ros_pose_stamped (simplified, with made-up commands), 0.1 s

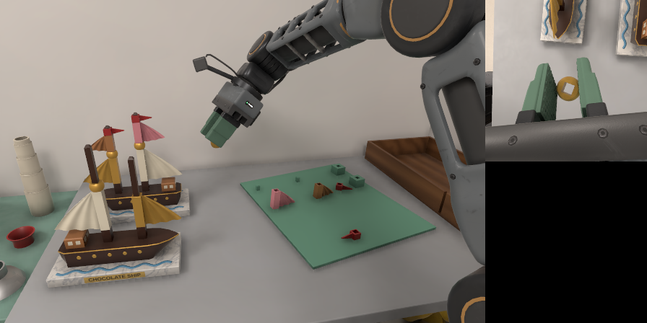R 499 262 1023, -15 63 -76, 98 20 -2, 24. Base. Camera -105 317 1240, 89 -17 -41, -19 -98 0
pose: {position: {x: 0.4987, y: 0.2618, z: 1.0230}, orientation: {x: -0.594, y: -0.725, z: -0.211, w: 0.276}}
gripper: {position: 0.0243}
base: {forward: 0.0000, left: 0.0000, turn_left: 0.000}

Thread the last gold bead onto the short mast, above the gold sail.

pose: {position: {x: 0.4876, y: 0.3110, z: 1.0416}, orientation: {x: -0.543, y: -0.753, z: -0.208, w: 0.307}}
gripper: {position: 0.0216}
base: {forward: 0.0001, left: 0.0000, turn_left: 0.000}
